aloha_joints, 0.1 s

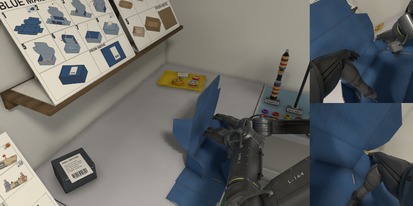R joints -5 19 -29 99 -43 -47 83, 490 -171 788, 47 4 -88, 83 -37 43, 81, tips 11 -31 88, 18 100 98, 4 100 99, -10 101 95, -24 98 78. L joints 35 35 -78 115 -2 -53 66, 431 -7 859, 20 -22 -95, -86 43 -28, 81, tips 14 17 100, 18 -95 101, 4 -96 102, -11 -96 98, -24 -93 82. Torso joints 785. Base. Camera 214 721 1507, 48 -69 -54, -82 -57 0
[0.606, 0.603, -1.357, 2.003, -0.039, -0.928, 1.151, 1.00, 0.014, 0.017, 0.100, 0.018, -0.095, 0.101, 0.004, -0.096, 0.102, -0.011, -0.096, 0.098, -0.024, -0.093, 0.082, -0.080, 0.331, -0.515, 1.731, -0.754, -0.815, 1.444, 1.00, 0.011, -0.031, 0.088, 0.018, 0.100, 0.098, 0.004, 0.100, 0.099, -0.010, 0.101, 0.095, -0.024, 0.098, 0.078, 0.785, 0.000, 0.000, 0.000]

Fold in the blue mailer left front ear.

[0.603, 0.609, -1.314, 2.056, -0.092, -0.973, 1.215, 1.00, 0.013, 0.017, 0.100, 0.018, -0.095, 0.101, 0.004, -0.096, 0.102, -0.011, -0.096, 0.098, -0.024, -0.093, 0.082, -0.084, 0.317, -0.514, 1.698, -0.817, -0.790, 1.485, 1.00, 0.009, -0.032, 0.088, 0.019, 0.096, 0.100, 0.003, 0.100, 0.099, -0.011, 0.101, 0.096, -0.024, 0.098, 0.078, 0.784, 0.000, 0.000, 0.000]
